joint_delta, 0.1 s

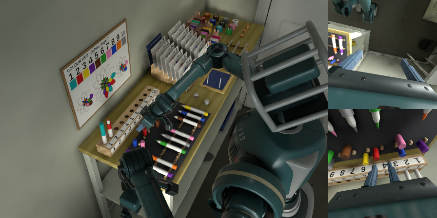R joints 92 25 -107 98 -122 64 -100, 550 -64 64, 52 5 -86, -9 100 1, 29. L joints 8 110 13 127 119 -94 39, 295 342 259, 0 0 -100, 0 100 0, 110. Torso joints 353. Base. Camera 61 661 1022, 33 -63 -70, -88 -47 0

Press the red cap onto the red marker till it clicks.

R503524496529499503503500 B500500500
